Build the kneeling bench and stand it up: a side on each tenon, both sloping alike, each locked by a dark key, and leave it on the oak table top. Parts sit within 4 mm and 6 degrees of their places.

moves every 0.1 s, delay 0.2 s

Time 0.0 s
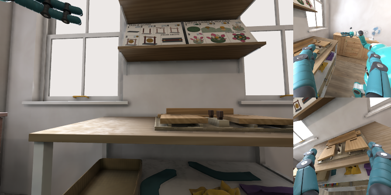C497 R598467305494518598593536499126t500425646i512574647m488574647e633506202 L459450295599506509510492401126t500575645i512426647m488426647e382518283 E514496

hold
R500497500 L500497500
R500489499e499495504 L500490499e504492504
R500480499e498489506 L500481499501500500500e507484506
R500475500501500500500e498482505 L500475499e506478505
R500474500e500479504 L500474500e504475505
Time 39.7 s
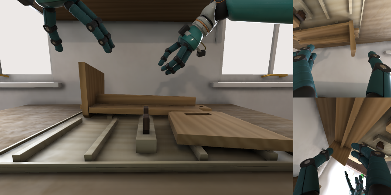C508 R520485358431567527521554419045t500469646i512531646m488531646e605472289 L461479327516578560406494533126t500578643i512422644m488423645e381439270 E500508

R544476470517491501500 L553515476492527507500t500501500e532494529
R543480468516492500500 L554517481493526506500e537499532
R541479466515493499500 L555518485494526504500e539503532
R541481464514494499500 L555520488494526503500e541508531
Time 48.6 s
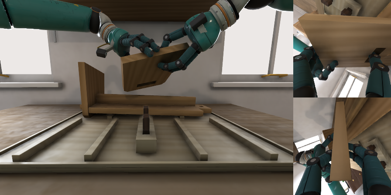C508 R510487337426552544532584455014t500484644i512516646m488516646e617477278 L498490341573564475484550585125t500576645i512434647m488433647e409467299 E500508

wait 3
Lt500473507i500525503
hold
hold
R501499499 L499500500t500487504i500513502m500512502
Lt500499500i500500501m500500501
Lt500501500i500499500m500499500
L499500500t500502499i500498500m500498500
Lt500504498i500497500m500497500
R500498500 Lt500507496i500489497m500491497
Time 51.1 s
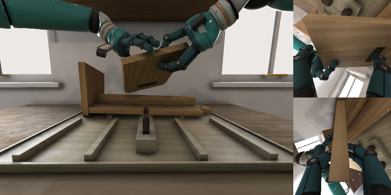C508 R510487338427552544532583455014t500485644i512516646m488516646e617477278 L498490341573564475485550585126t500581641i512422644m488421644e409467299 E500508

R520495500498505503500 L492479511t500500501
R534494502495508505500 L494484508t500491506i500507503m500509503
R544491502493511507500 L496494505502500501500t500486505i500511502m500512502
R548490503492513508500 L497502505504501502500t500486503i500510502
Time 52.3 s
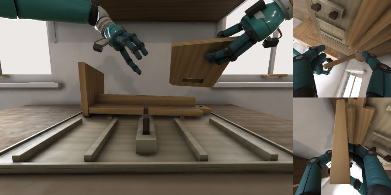C508 R548482342438548562484570430014t500485644i512516646m488516646e633462250 L491487351567572482486536592089t500559646i512452647m488453647e413462300 E500508

R513500507492515508500 L498507506506502503500t500491500i500512500m500512500
R512500507492515508500 L499507506506502503500t500490500i500506500m500505500
R512500506492514508500 L500507506506502503500t500490500i500505500m500505500
R512500506492514508500 L500506507506501503500t500490500i500504500
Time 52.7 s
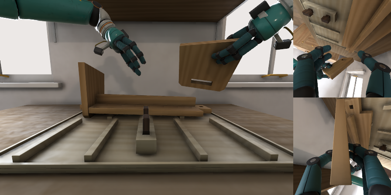C508 R555482345447550569458556428014t500485644i512516646m488516646e633459247 L490490354563576487488526596062t500546646i512467647m488467647e414462300 E500508

R512499506492514508500 L501506506506501502500t500489500m500503500
R512499506492514508500 L502507506506502502500t500497500i500503500m500503500
R512500507492515508500 L503507506506502503500t500490498i500509498m500509498
R512500507492515508500 L504507506506502503500t500498500i500501500m500501500
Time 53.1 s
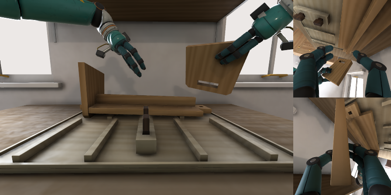C508 R560482348455553572440543432014t500485644i512516646m488516646e633459247 L491493356561579492489518598048t500535646i512470647m488470647e415462300 E500508

R512500506492514508500 L504507506506502502500t500490498i500505499m500505499
R511499506493514507500 L505507506506502502500t500500501i500496501m500496501
R511500507492514507500t500521490m500481492 L506507506506502503500
R511501507492514508500e497502508 L508507506506502503500t500503501
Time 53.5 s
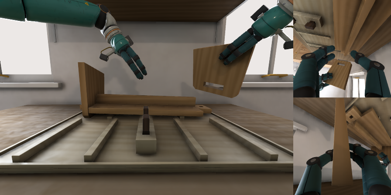C508 R566483351466558574421525444014t500485644i512516646m488516646e632460250 L493496360557582498492508599036t500528645i512475646m488475646e417462301 E500508

R510501507492515508500e497500508 L509507506506502502500
R507503506492514508500 L509508506506502502500
R505505506492514508500 L510508506506501503500
R503509506492514508500 L511509506506501503500
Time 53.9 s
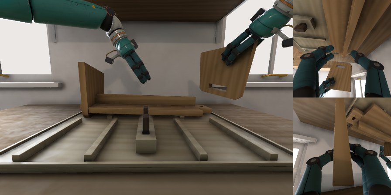C508 R570484354474563573409508460014t500485644i512516646m488516646e631461254 L496499362554584503495499600043t500531646i512471647m488471647e420463302 E500508

R499509506492514508500 L511507506506502502500
R497511506492514507500 L510507506506502502500
R495513506492515507500 L510507506506502503500
R495513505493513507500 L510507505505502503500
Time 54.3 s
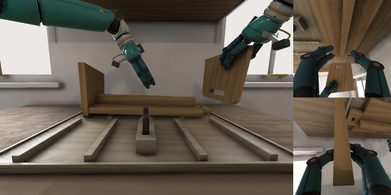C508 R571489357481570569402493481014t500485644i512516646m488516646e628465260 L501503365550586510498490599043t500531646i512471647m488471647e424463303 E500508

R495510504495510506500 L508506504504501502500
R496506503496507504500 L506504503503501501500
R498504501497505502500 L503502502
R499502501499503501500 L501501501501500500500
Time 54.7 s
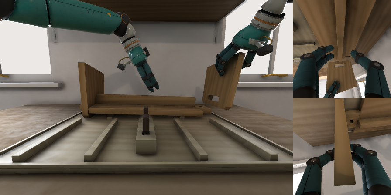C508 R569494359486575565401484497014t500485644i512516646m488516646e625468266 L504506367548587514500484599043t500531646i512471647m488471647e427464304 E500508

R500500500500501501500 L501501500
R500499500
hold
hold
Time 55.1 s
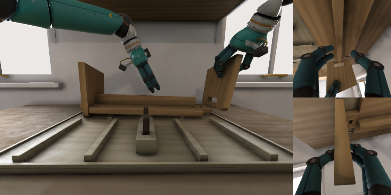C508 R569494359486575564402482500014t500485644i512516646m488516646e625469267 L505506368548587514501483599043t500531646i512471647m488471647e428464304 E500508

hold
L500508499501499501500t500498500i500501500m500501500
R500499499 L500516498502499501500t500497500i500503500m500503500
L500519498t500495499i500503499m500503499
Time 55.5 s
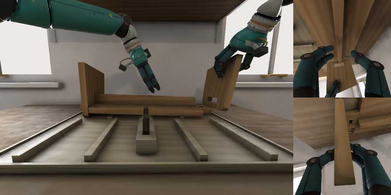C508 R569495359486575564402482500014t500485644i512516646m488516646e625469267 L505506368548587515500483599043t500531646i512471647m488471647e428464304 E500508

L499517499501499500500t500496500i500503500m500503500
L499516500t500496499i500503499m500503499
L500514500t500492498i500506499m500506499
L501510499t500499500i500501500m500501500
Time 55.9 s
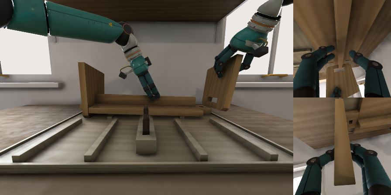C508 R569495359486575564402482500014t500485644i512516646m488516646e625469267 L504515367546587517499481598034t500525645i512475646m488475646e426468304 E500508

L500507499t500495499i500503500m500503500
L500504500t500503501i500499501m500499501
hold
hold
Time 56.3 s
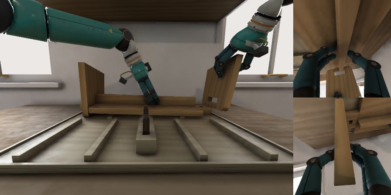C508 R569495359486575564402482500014t500485644i512516646m488516646e625469267 L505518367546587517499481598026t500521644i512478646m488478646e426470304 E500508

Lt500497500i500503500m500504500
Lt500489500i500511500m500512500
Lt500489500m500512500
Lt500498500i500501500m500501500
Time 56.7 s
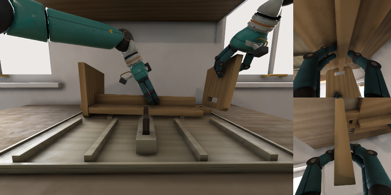C508 R569495359486575564402482500014t500485644i512516646m488516646e625469267 L505518367546587517499481598022t500520645i512481646m488481647e426470304 E500508

L499500501t500497498i500503498m500502498
Lt500487493i500510495m500509495
Lt500480489i500517493m500516493
hold
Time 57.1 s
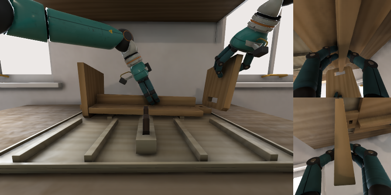C508 R569495359486575564402482500014t500485644i512516646m488516646e625469267 L505519367546587517499481598015t500515644i512483646m488485646e426470304 E500508

Lt500480490i500518493m500517493
Lt500481491
Rm500480491
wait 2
R500500500501500501500 L499497500501500499500
R500501499 L498496500501500498500e496496500
R500501499502500502500 L498493500500500497500
R500501499502500503500 L497491500500500497500
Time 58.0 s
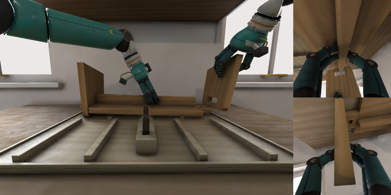C508 R569495359486575565402482500014t500485644i512516646m488516646e625469267 L505519367547587517499481598013t500515644i512484645m488486645e425470304 E500508

R500501499502499503500 L498489500501500496500
R500501499503499502500 L498488499501500496500
R500501499503500502500 L497488499
R500501499 L498490499501500498500
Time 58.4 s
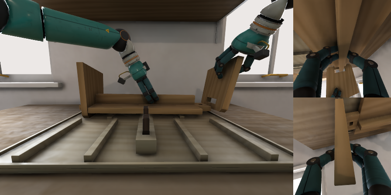C508 R569496359483573566402478499014t500485644i512516646m488516646e626469265 L504517367550585517498482598013t500515644i512484646m488486645e423469303 E500508

R500500499501500501500 L499493499
R500499499 L499495499500500499500
L500495500500500499500
L500496500
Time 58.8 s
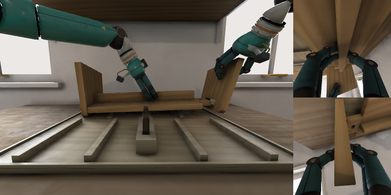C508 R569497359482571568403476498014t500485644i512516646m488516646e627470263 L503514367553583517498481598013t500515644i512484646m488486645e421469303 E500508

L500497499
hold
Lt500480490m500515494
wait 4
R499499498 L500496498
hold
hold
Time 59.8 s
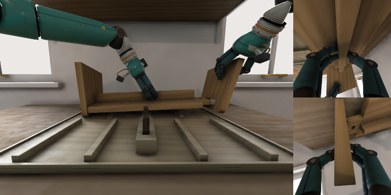C508 R569497359482571568403476498014t500485644i512516646m488516646e627470263 L503514367553583517498481598013t500515644i512484646m488486646e421469303 E500508

hold
R499499500501499501500
R497499500502498501500
R495499500
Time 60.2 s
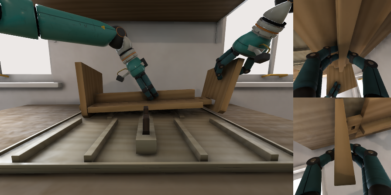C508 R569497359481571568403476498014t500485644i512516646m488516646e627470263 L503514367553583517498481598013t500515644i512484646m488486646e421469303 E500508

R494499499
R495498499
R497497499501500500500
R497496499501500499500
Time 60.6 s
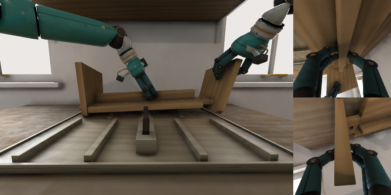C508 R567497359480570568403476496014t500485644i512516646m488516646e627471264 L503514367553583517498481598013t500515644i512484646m488486646e421469303 E500508

R496496499501500498500t500520491m500480490
R493496499500500496500
R491497499500500493500
R488497499501500492500
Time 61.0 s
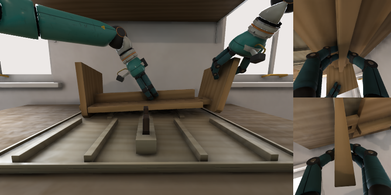C508 R565496359481570569403477496014t500484644i512516646m488516646e626471265 L503514367553583517498481598013t500515644i512484646m488486646e421469303 E500508

R487497498501500493500
R488498498501500495500
R491499499500500497500
R494499499500500498500
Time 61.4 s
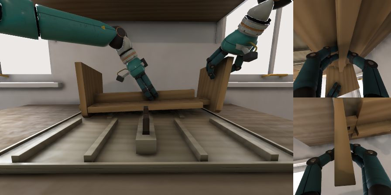C508 R561495359489572569401488496014t500484645i512515646m488515646e622471271 L503514367553583517498481598013t500515644i512484646m488486646e421469303 E500508

R497499499
L499496499
hold
hold
